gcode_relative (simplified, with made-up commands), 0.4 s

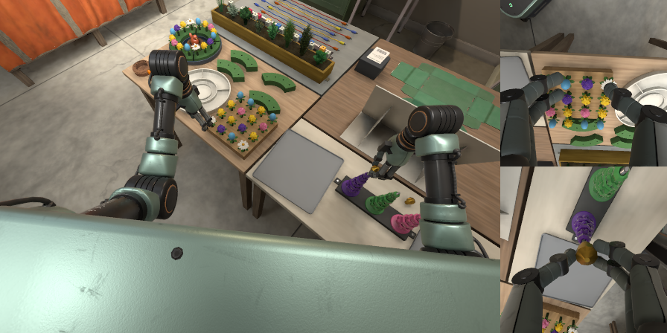R 447 -364 208, 0 0 -100, -99 10 0, 18, tips 0 -16 145, 12 20 146, -12 18 146. L 557 230 229, 9 -7 -99, 59 81 -1, 50, tips 0 34 146, 12 -33 147, -12 -33 147. Base. Camera 116 5 815, 43 5 -90, 10 -99 0

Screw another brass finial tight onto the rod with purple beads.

T1 G91 G1 X1.6 Y1.0 Z-11.2 A0.0 B0.0 C0.0 S3.8
T2 G91 G1 X0.0 Y0.0 Z0.0 A0.0 B0.0 C0.0 S50.0
